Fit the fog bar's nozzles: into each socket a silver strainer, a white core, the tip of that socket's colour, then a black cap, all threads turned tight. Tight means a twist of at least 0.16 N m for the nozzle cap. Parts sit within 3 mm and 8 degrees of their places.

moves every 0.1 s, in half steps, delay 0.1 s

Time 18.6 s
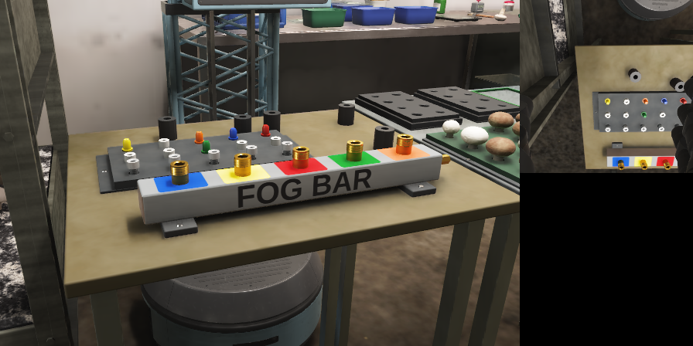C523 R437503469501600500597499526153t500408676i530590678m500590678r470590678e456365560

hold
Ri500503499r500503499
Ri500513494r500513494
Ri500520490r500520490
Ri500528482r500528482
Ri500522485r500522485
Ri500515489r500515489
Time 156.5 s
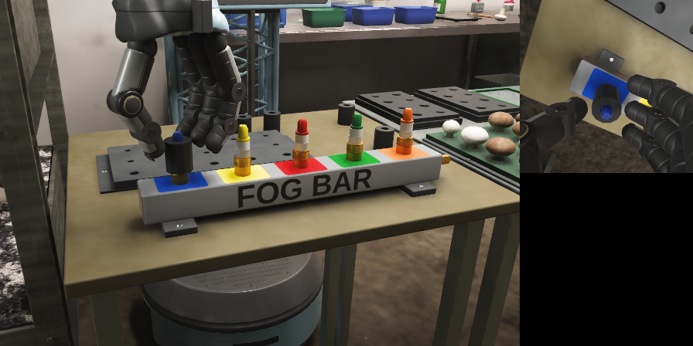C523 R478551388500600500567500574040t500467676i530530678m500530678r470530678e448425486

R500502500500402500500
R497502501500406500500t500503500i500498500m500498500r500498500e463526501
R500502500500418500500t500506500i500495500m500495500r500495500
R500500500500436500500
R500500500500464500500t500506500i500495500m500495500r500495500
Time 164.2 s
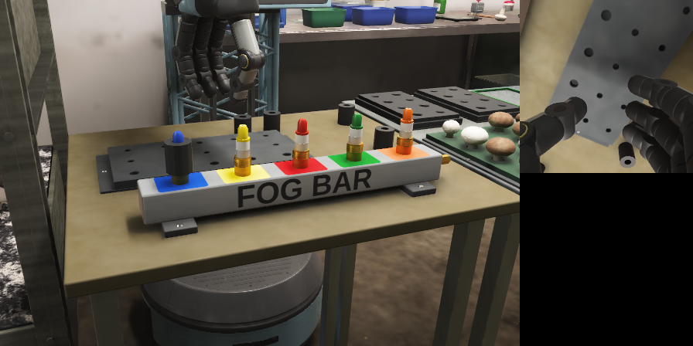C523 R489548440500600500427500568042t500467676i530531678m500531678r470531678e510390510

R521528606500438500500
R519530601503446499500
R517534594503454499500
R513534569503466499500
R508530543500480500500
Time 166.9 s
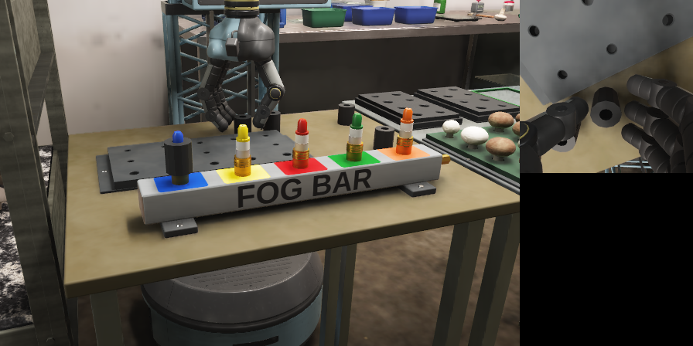C523 R495569467500600500402500520037t500469676i530529678m500529678r470528678e502391507

Rt500505500i500495500m500495500r500495500
Rt500505500m500495500r500495500
Rt500504499i500499500m500498500r500499500
Rt500512496i500496499m500494498r500496499
R500496500t500520492i500492497m500489496r500493497
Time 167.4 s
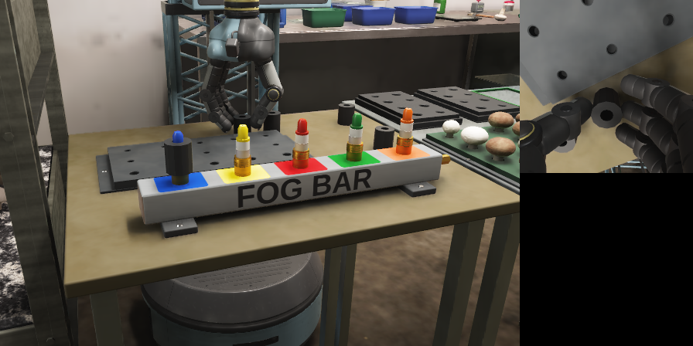C523 R495569467500600500402500520030t500473676i530523678m500526679r470523678e502391507

R500490500
R500478496500490500500t500516494i500493498m500484495r500493498
R500464487500472500500t500511497i500497500m500481495
R500456472500444500500t500509497i500499500r500498500
R502454454500416500500t500507498m500484497r500501501
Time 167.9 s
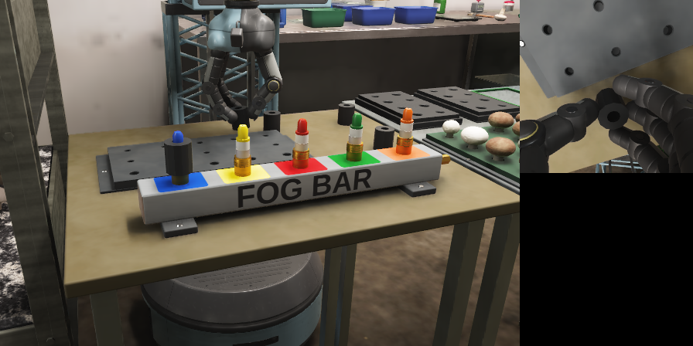C523 R495563466500600500400500507027t500480674i530515675m500530679r470514675e501388510

R501460445502396501500t500506498i500502501m500486497r500502501
R502466441500390500500t500504499i500503501m500487497r500503501
R501472445501390498500t500502499i500504501m500488496r500504501
R502476448501390498500t500501500i500504501m500489497r500504501e435504491
R502478449500388500500t500501500m500490497e436508489
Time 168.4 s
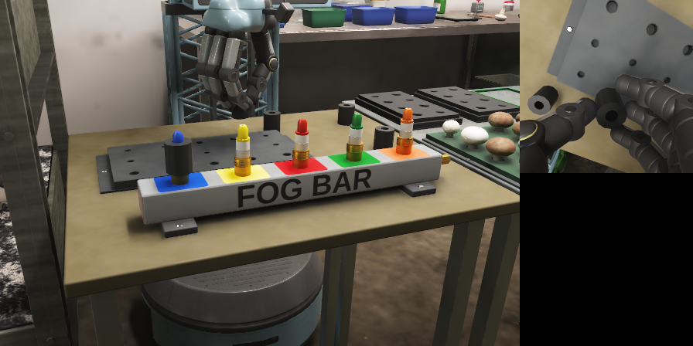C523 R495554453500600500433500426028t500478675i530518676m500529679r470517676e492385512

R503480452500388500500m500488497
R502480454500390500500t500506498i500499500m500488497r500499500
R502482454500390500500i500499500r500499500
R502484454499390497500t500508498
R501484456499392497500t500507498
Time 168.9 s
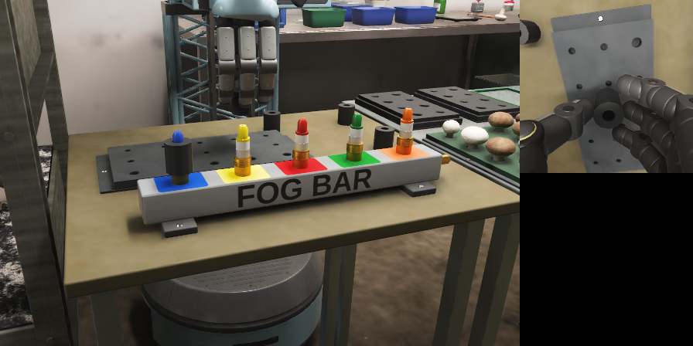C523 R496550441499600500524501403028t500476676i530519677m500527679r470518677e477388509

R501484458500394500500
R503486458500396500500t500506498m500491497
R503486458500398500500t500505499i500501501m500491498r500501501
R500488460500400500500
R500486460498400499500t500504499e444532484
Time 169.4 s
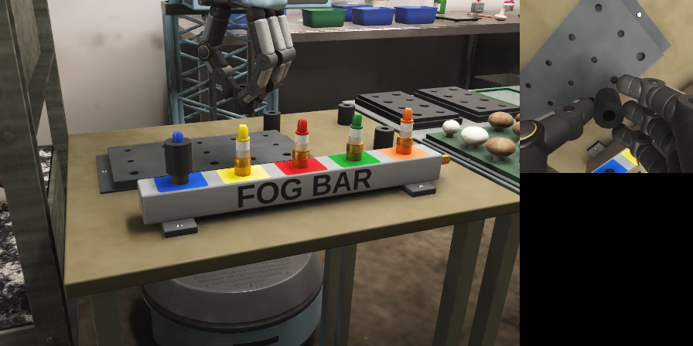C523 R496546430500600501592500460028t500476676i530519677m500527679r470519677e463394505

R502488460498402499500m500492498e444536484
R500486460498402499500t500503499i500501500m500493498r500501500e449536483
R503488458500404500500t500502499i500502500e454538481
R503486456499404502500m500494498r500502500e456542480
R501488456499404502500
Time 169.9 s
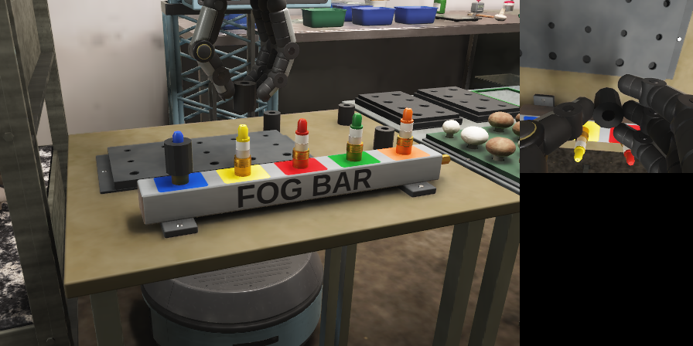C523 R496543420500600501590500544029t500475676i530521678m500527679r470520678e450403501

R501488456498406499500t500505499i500499500m500492498r500500499
R501488456498408499500t500508497i500498499m500491497r500498499
R502488454499408502500t500510497i500497499m500490497r500497499
R503488452499410502500t500509497
R504488448499412502500m500489497
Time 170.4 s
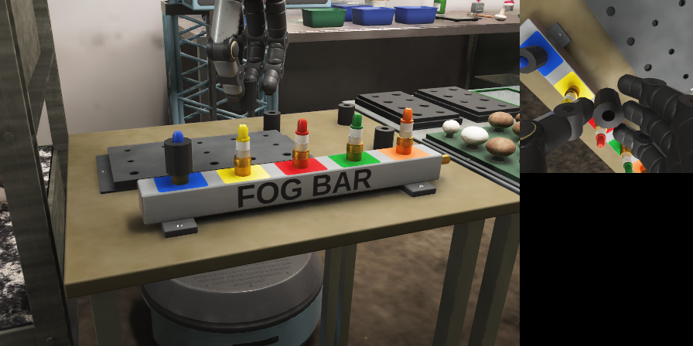C523 R496540409500600501529500596028t500476676i530520677m500527679r470519677e441414496

R501488445498414499500e481556472
R501490445498420499500m500489497e487554472
R500496453499436502500t500507498m500490497e494548475
R502500465499456502500e502532482
R502502482498478499500t500506498
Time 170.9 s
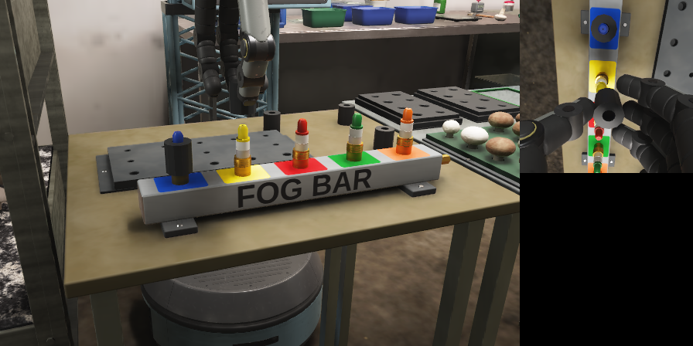C523 R497538396500600501464499593028t500476676i530519677m500527679r470518677e438427489

R498500493498492499500
hold
hold
R502500501
hold
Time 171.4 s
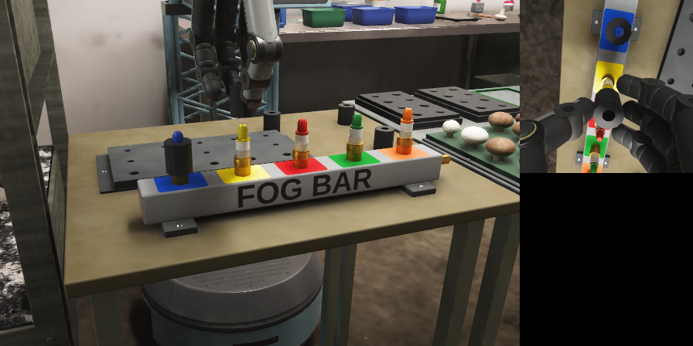C523 R497538395500600500458500591028t500476676i530519677m500527679r470518677e438430488

R500502500
R499510497503500503500
R499520497505500504500
R499528497
R499530497504500501500
R498530499
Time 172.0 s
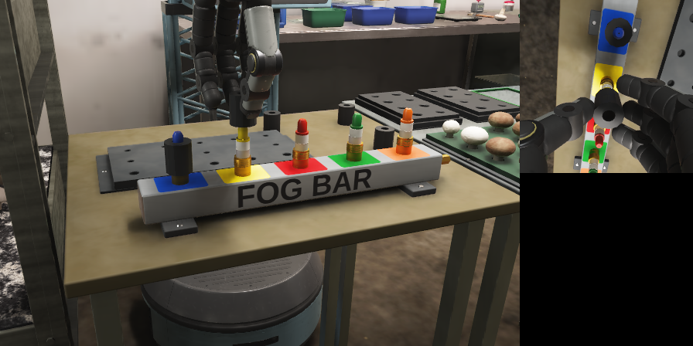C523 R497542394499600503458497591028t500476676i530519677m500527679r470518677e440432486

R503530499
R500528500
R499524502
R500520500
R500516500
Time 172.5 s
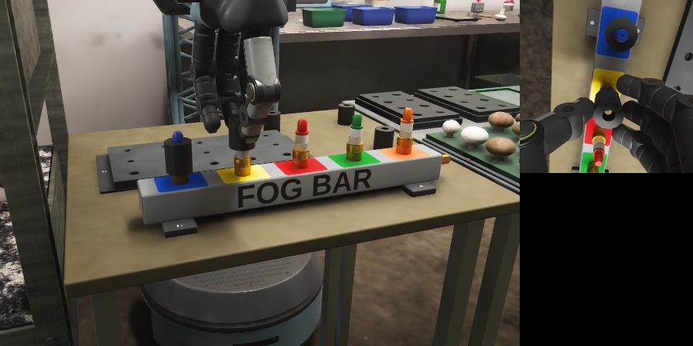C523 R496549394498600504458496591028t500476676i530519677m500527679r470518677e440436483

R500512500
R499510502
hold
hold
hold
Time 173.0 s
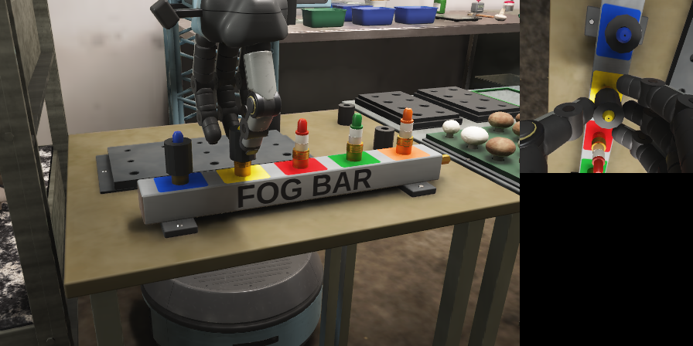C523 R497552394498600504458496591028t500476676i530519677m500527679r470518677e440437483

R499500502500524500500e499498502
R499500502500552500500
R499500502498574499500
R501500503498586499500
R501498503501594498500e516478504
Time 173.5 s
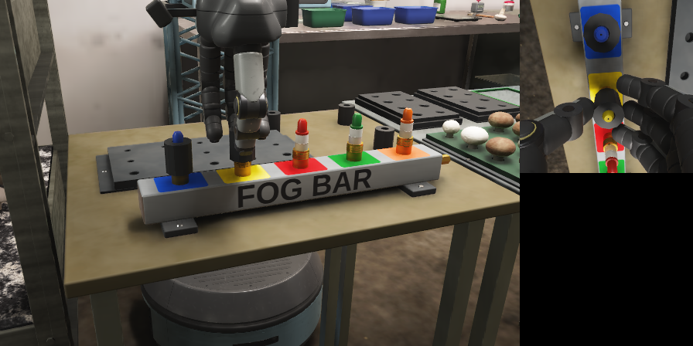C523 R496552394499600504487496599028t500476676i530519677m500527679r470518677e442435483

R501498503501596498500
R501498503501598498500t500508498m500490497
R501498503500598500500
R504498501500598500500e526474505
R504498501500598500500
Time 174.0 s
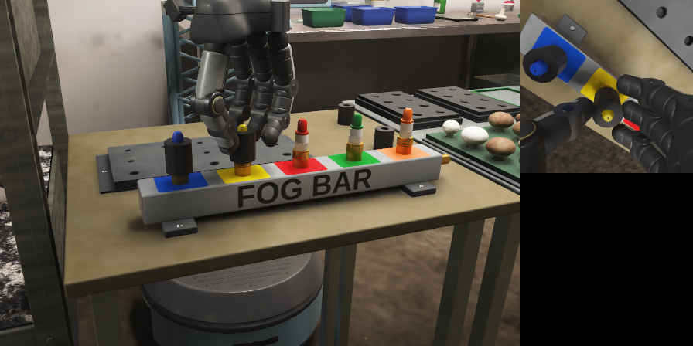C523 R496552394502600503565497576028t500475676i530519677m500526678r470518677e447429484

R504500501500598500500
R504500501500598500500t500507498
R504500501500598500500m500492498
R504500501500598500500r500501500
R504500500500598500500i500501500e537476505
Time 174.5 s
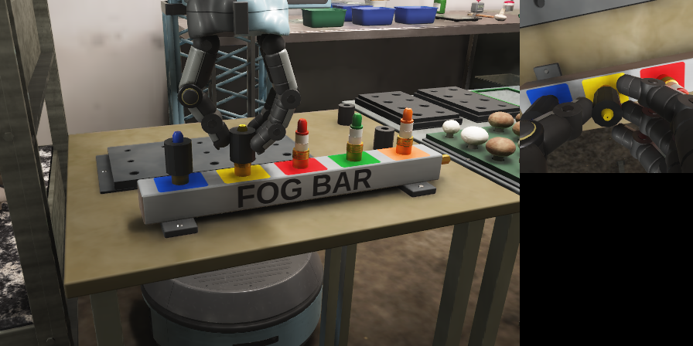C523 R497552394502600501600498500028t500474676i530519677m500525678r470518677e456422485

R504500500500598500500
R503500499500598500500
R503500499500598500500t500508497
R503500499500600500500t500509497i500499500r500499500
R503502499500600500500m500492498
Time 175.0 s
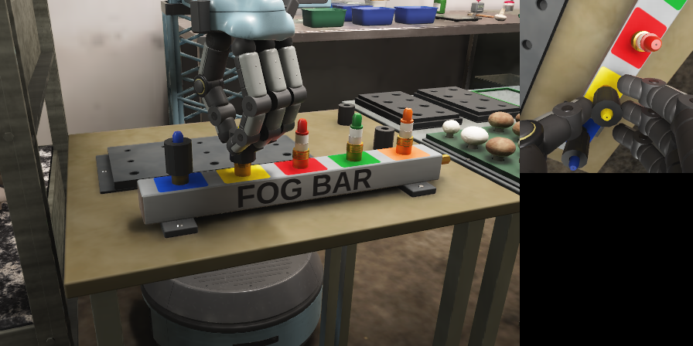C523 R497552394501600499565498424028t500474676i530520677m500525678r470519677e466416486

R503500499500602500500t500510497
R503500499500602500500i500499500r500499500e546490502
R503502499500602500500
R503502499500602500500t500509497
R501502498500604500500
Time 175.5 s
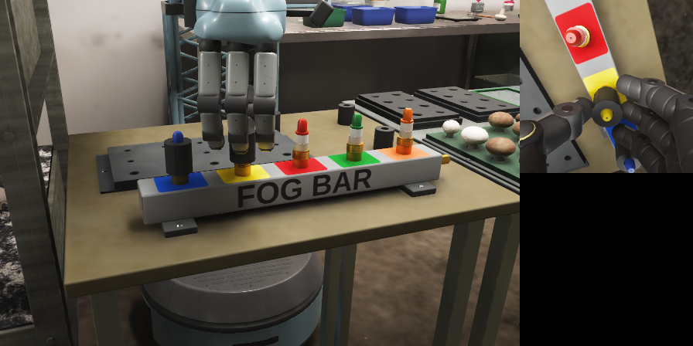C523 R497551394500600498482498402027t500475676i530518677m500525678r470518677e478413487

R501502498500604500500t500508498i500501500r500501500
R501500498502604501500t500507498
R501502498502604501500
R500502500500606500500e542504501
R500502500500608500500
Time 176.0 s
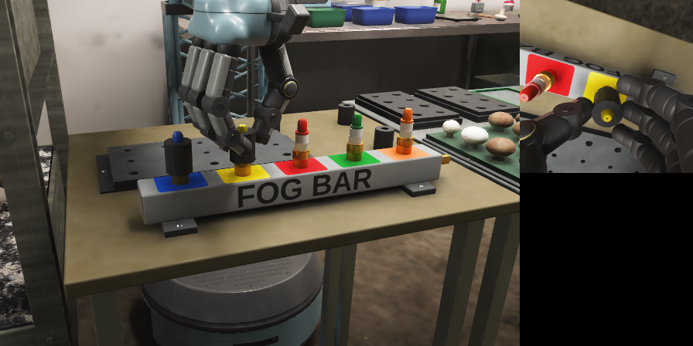C523 R498551394499600500411499453027t500475676i530519677m500525678r470518677e492413487

R500502500500608500500t500508498
R500502500500606500500
R500502500500604500500
R497502501500602500500t500507498
R497502501500602500500
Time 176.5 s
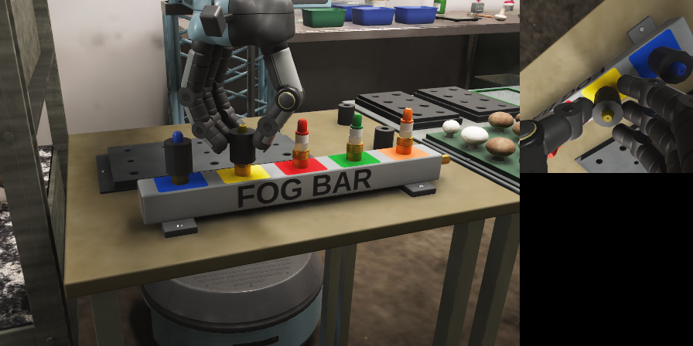C523 R498551394500600500410500543027t500475676i530519677m500526678r470519677e503414487

R499502502500602500500t500506498e538510501
R499502502500604500500
R499502502500598500500
R499502502499584502500
R499502502499562502500t500504499m500495499e548518503
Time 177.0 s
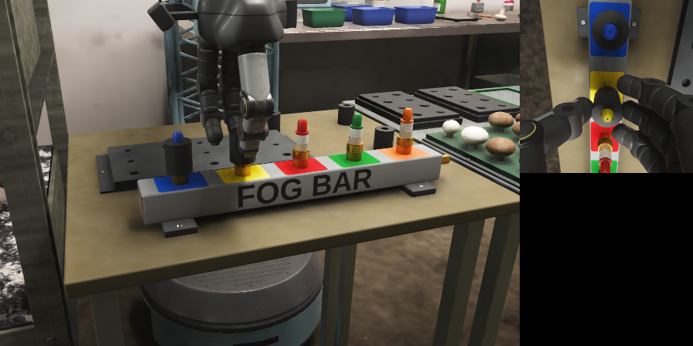C523 R498551393500600500477500597028t500475676i530519677m500525678r470519677e513417488

R499500502500534500500t500501500m500499500
R500500500500512500500t500499500m500501500
Ri500501500m500501500r500501500
R499500502t500499500i500502500m500501500r500502500
Rm500501500
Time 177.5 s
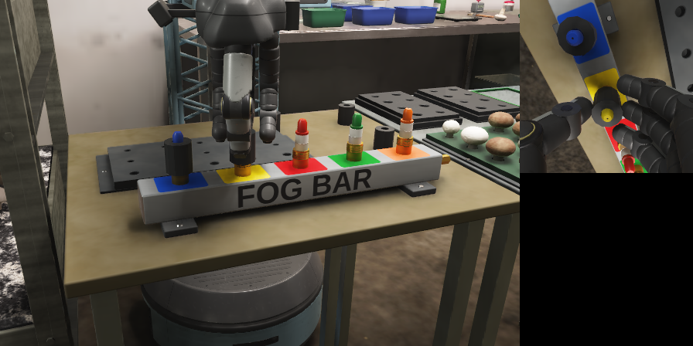C523 R498551393500600500506500600030t500473677i530519677m500527679r470519677e519419488

Rt500496500i500505500m500504500r500505500
Rt500493500i500508501m500506500r500508501
Rt500493499i500508501m500504500r500508501
Rt500497499m500501500r500506501
Rt500500499
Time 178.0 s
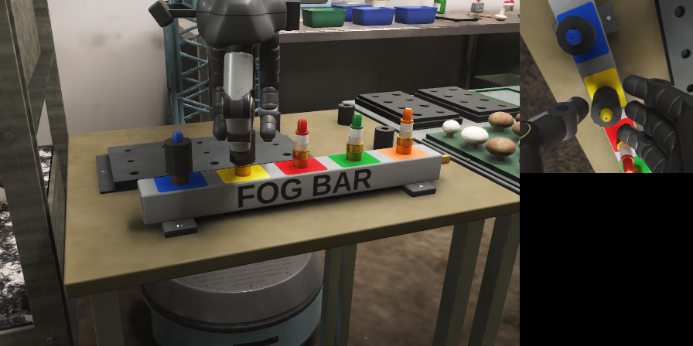C523 R498551394500600500506500600041t500467677i530527678m500531679r470526677e519419488

R500498500500482500500i500502500r500502500
R500496500500456500500
R498496499500428500500r500501500
R500494500500410500500
R500494500500400500500
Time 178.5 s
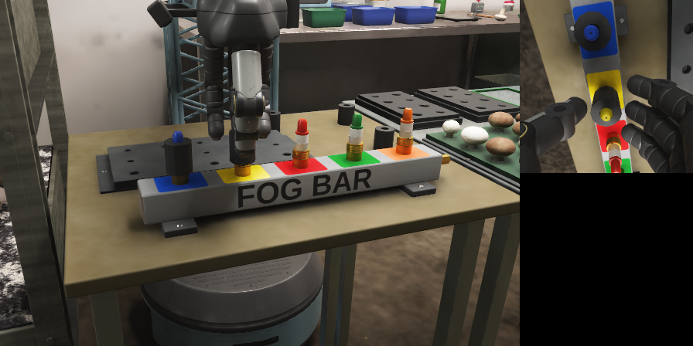C523 R498551394500600500479500598041t500467676i530530678m500531679r470529678e516417488

R502496501501396498500
R500500500501396498500
R500500500501396498500
R500498500500396500500
R502498501500396500500
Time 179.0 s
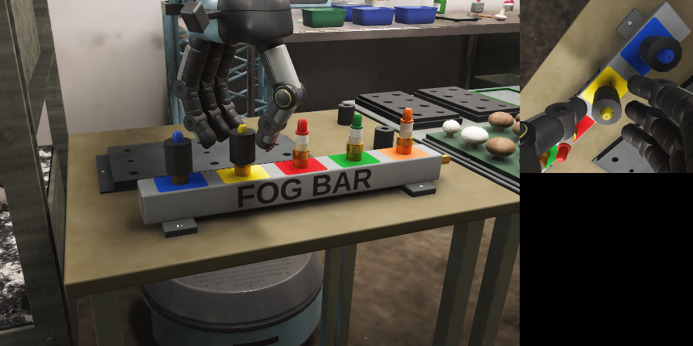C523 R498550394500600500410500545041t500467676i530530678m500531679r470529678e505414488

R500500500500398500500
R500500500501398498500
R500500500501398498500
R500498500500396500500
R499500502500396500500
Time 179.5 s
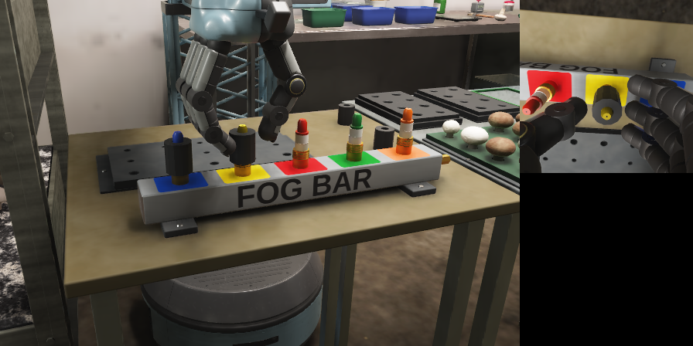C523 R498550394500600500410500457041t500467676i530530678m500531679r470529678e495412487

R499498502500396500500
R500500500501398498500
R501500498501398498500
R500500500500396500500e446508497
R500498500500396500500
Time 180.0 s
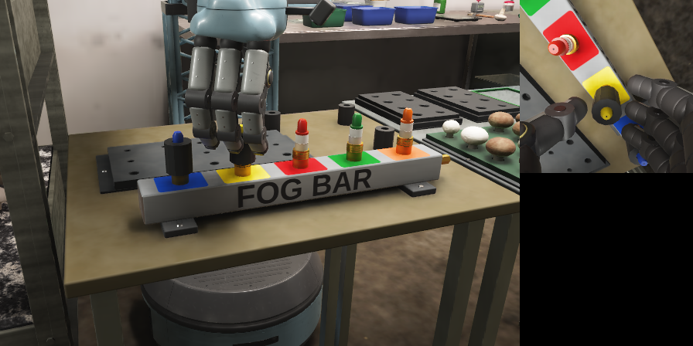C523 R497550394500600500478500402041t500467676i530530678m500531679r470529678e483413487

R499498502500398500500
R500500500500398500500
R500502500500396500500
R498500499500396500500
R500498500500398500500
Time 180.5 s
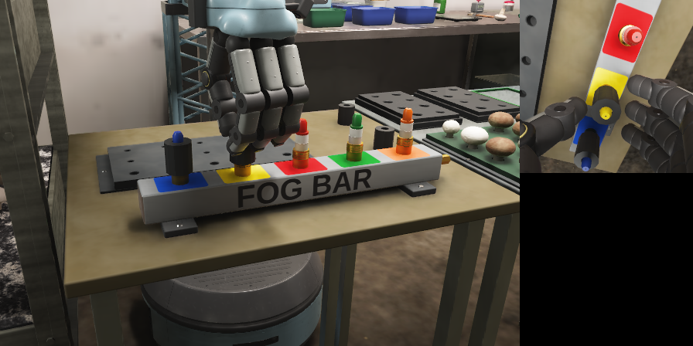C523 R497551394500600500564500423041t500467676i530530678m500531679r470529678e471415486

R500498500500398500500
R500500500500400500500
R498500499500400500500e455520496
R500500500500402500500
R500500500500402500500
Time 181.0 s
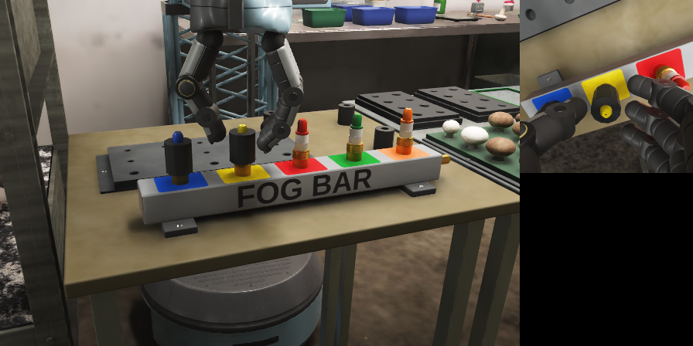C523 R497551394500600500600500501041t500467676i530530678m500531679r470529678e461419486

R500500500499402502500
R499498502499400502500e460524498
R501500503500402500500
R498504499500404500500
R499502497500406500500
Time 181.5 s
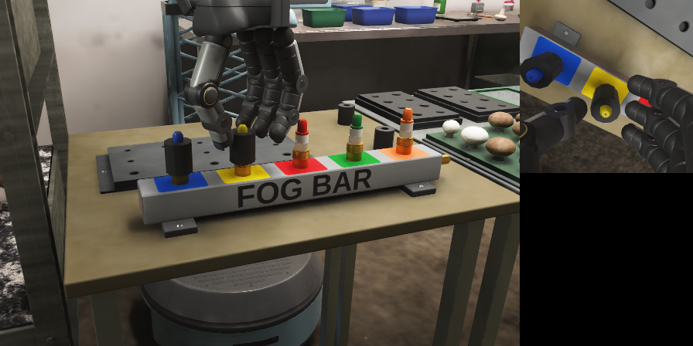C523 R497551395500600500564500577041t500467676i530530678m500531679r470530678e451424485

R502502501499404502500e450542497
R500502500499404502500e425570496
R497504501500412500500t500503500i500497500m500495499r500498500e425578496
R498502499500424500500t500505500i500496500m500494499r500496500
R503498499498446499500i500496500
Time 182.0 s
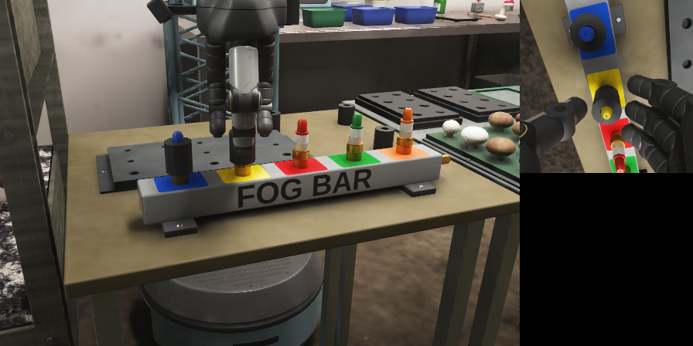C523 R496552395500600501487499599040t500467676i530530678m500530678r470529678e437437484

R503498499498472499500t500505500i500496500m500495500r500496500
R500500500t500505500i500496500m500501500r500496500
Rt500505500i500496500m500501500r500496500
R502500501500514500500t500503499i500499500m500497499r500499500e501502498
R500500500500538500500t500512496i500496499m500492498r500496499
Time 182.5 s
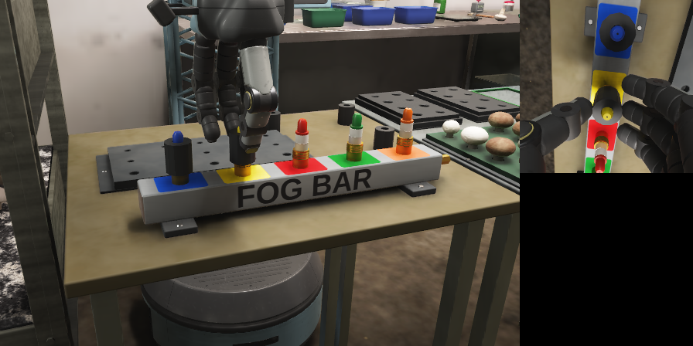C523 R497552395500600500462500593030t500474676i530524678m500527678r470523678e434440484

R499502502500562500500t500520492i500492497m500487496r500492497e528468500
R501502503502580501500t500520491i500491497m500487496e558436504
R501500503503590499500t500520492i500492498m500485496r500492498e565436503
R500500504501594498500t500518493i500496499r500496499
R500500504501596498500t500516494i500499500m500485496r500499500
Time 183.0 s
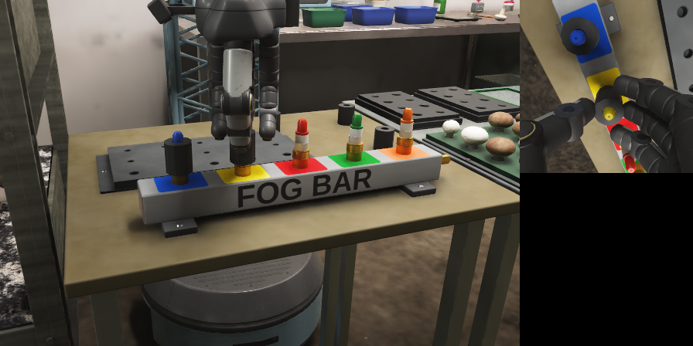C523 R497552394500600500515500599026t500477674i530515675m500527678r470515675e443431484

R502500505500596500500t500514495m500486497
R505502504500598500500t500513496i500502501r500502501
R505500504500598500500t500512496i500503501m500487497r500503501e533476502
R505502504501598498500t500511496m500488497
R504502501501598498500t500511497i500503501m500489498r500502501
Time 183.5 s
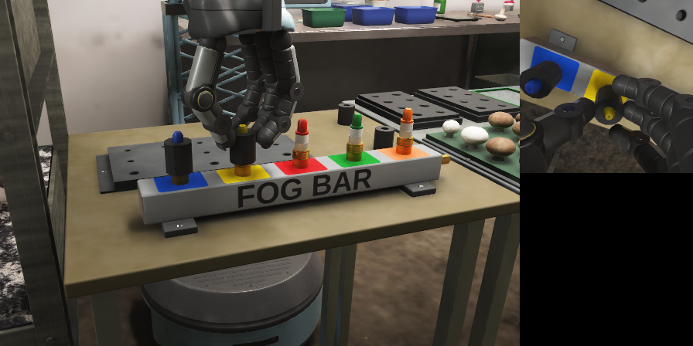C523 R496551394500600500584500555027t500476675i530515675m500526678r470515675e452424485

R506502502500600500500t500510497m500490498r500502501
R506502500500600500500t500509497
R504502500500600500500
R504502500501602498500t500509497i500501500m500491497r500502500
R504504500500604500500t500509497e540488500
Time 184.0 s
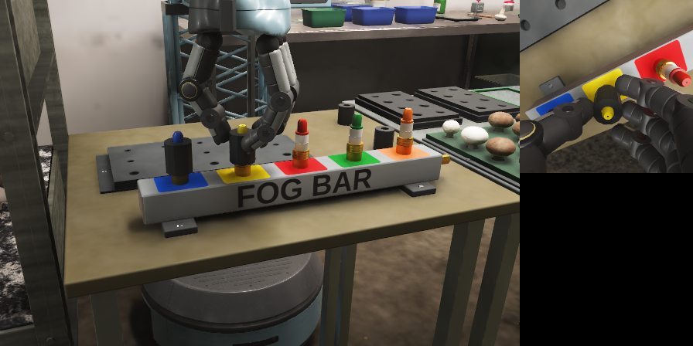C523 R496551394500600500596500472027t500476675i530517676m500526679r470517676e462418486

R505502498500604500500i500501500m500492498
R503502497500602500500t500511497m500491498r500499500
R503504497500602500500t500513496i500499500
R503504499500604500500m500490497
R503502497500604500500r500499500
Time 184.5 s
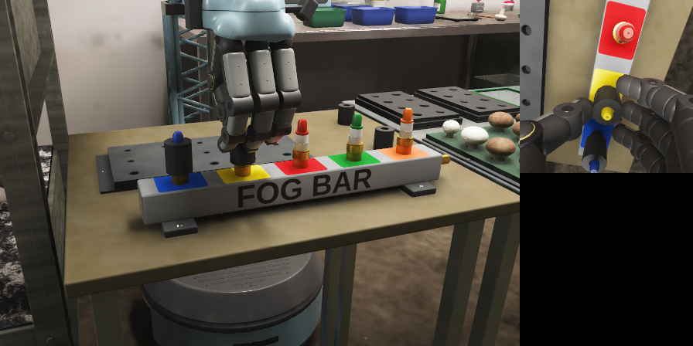C523 R497551394500600500538500408027t500475676i530518676m500525678r470518676e473415486

R501504496500604500500t500512496
R501504496500604500500t500511496
R501504498500604500500t500510497i500501500m500491498r500501500
R501504498500604500500e542498503
R499504497500604500500t500509497
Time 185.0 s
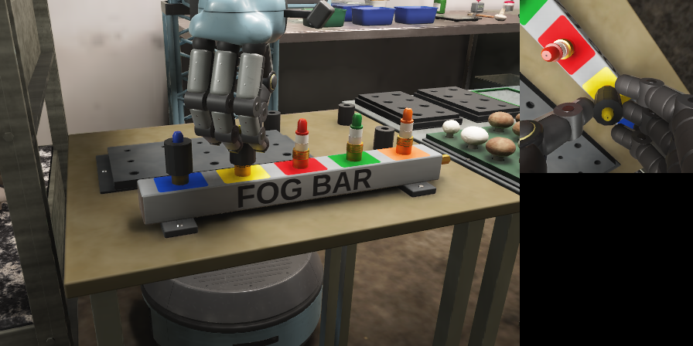C523 R498551394500600500451500413027t500476675i530517676m500526678r470517676e485413487

R499504497500604500500
R498504499499604502500
R498504499499604502500
R498504499500604500500
R497504501500604500500t500511497i500499500m500489497r500499500
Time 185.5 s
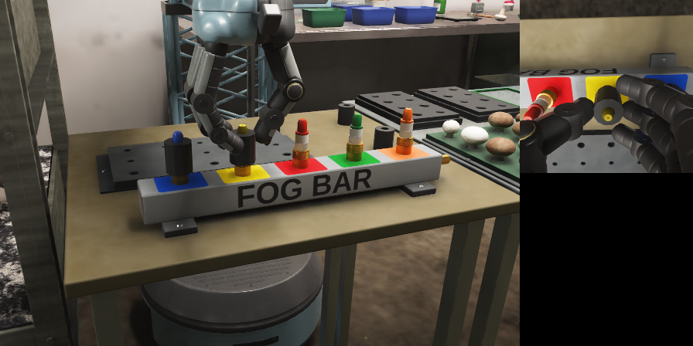C523 R498551394500600500401500484027t500476675i530518676m500526678r470518676e496413487

R497504501500604500500e540508500
R497506501501604503500
R497506501502604501500
R497506503500604500500t500509497m500490497
R497504503500604500500t500508497i500501500r500501500
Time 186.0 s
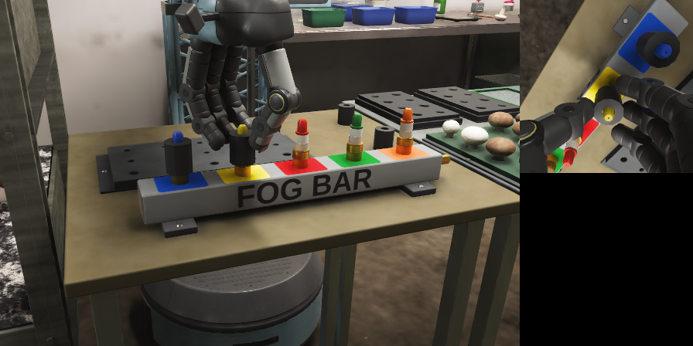C523 R498551393500600500426500567027t500476676i530517676m500526678r470517676e507415488

R497504503499604502500t500507498
R499506504501594503500m500491498
R499506504502578501500e544520501
R499504504500552500500t500504499m500496499e540520500
R499504504500524500500t500501500m500501500
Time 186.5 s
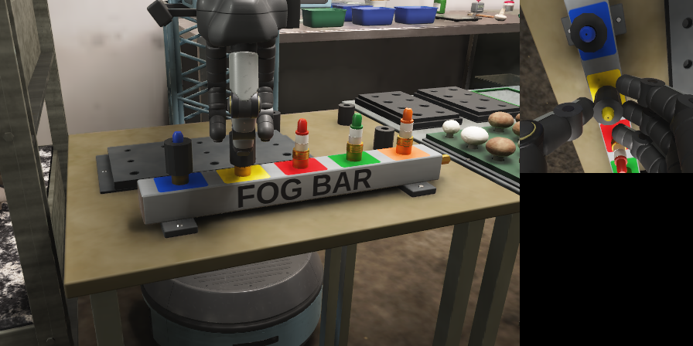C523 R498551393500600500499500600027t500476676i530518676m500526678r470518676e518418488

Rt500499500
R499504502i500501500m500501500r500501500
Rt500499500i500502500m500501500r500502500
R501500503t500499500i500503500m500502500r500503500
Rt500495500i500507501m500505500r500507501
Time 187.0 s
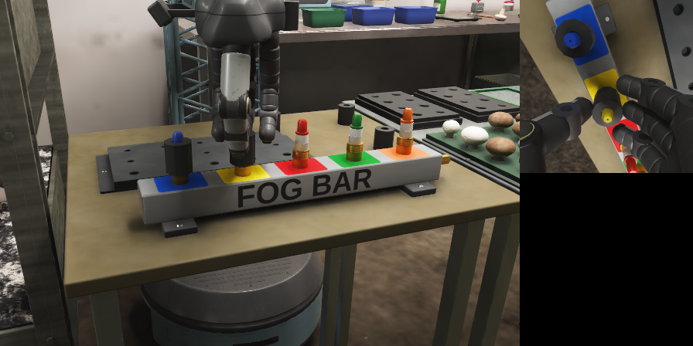C523 R498551393500600500509500600031t500473676i530519676m500527678r470519676e521420488

Rt500494499i500508501r500508501
Rt500493499i500508501m500502499r500508501
Rt500497500m500499500
R500500500500486500500r500503501
R500498500500460500500t500501500i500502501m500499500r500502501
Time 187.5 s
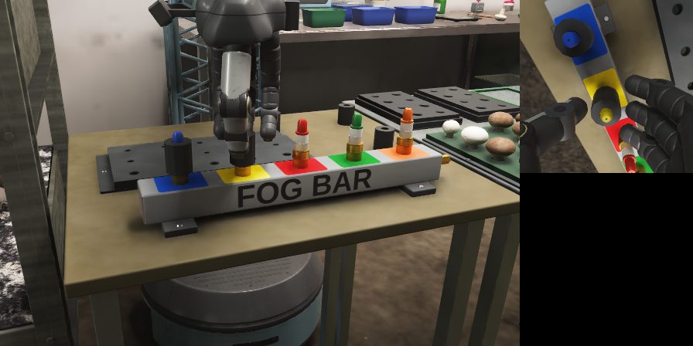C523 R498551394500600500509500600041t500467676i530528677m500531678r470528677e521420488

R500498500500434500500t500501500
R497496501500414500500
R499498502500402500500
R500498500501398498500
R500500500501398498500
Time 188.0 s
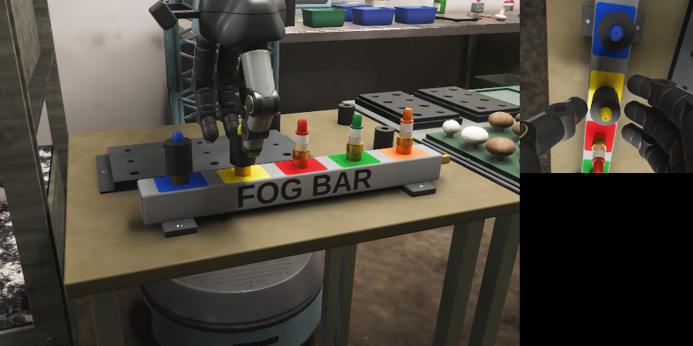C523 R498551394500600500453500588040t500467676i530530678m500530678r470530678e515417488

R500500500500400500500
R502498501500400500500
R502498501500398500500
R498498499500396500500
R498500499501394498500
